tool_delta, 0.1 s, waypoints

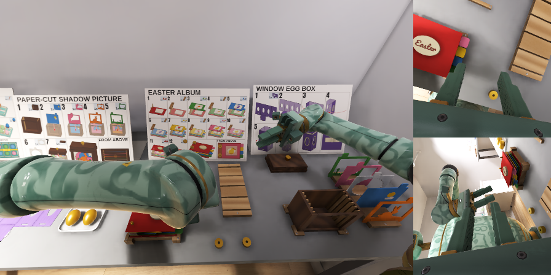R 169 308 366, -90 12 -42, 6 98 17, 24. L -35 361 196, 0 92 40, 99 -6 15, 45. Base. Head -22 39. Camera 508, 0 63 78, 100 0 0

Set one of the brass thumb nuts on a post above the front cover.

R500500500500500500500 L500499500500500501500 B516487464 E504499
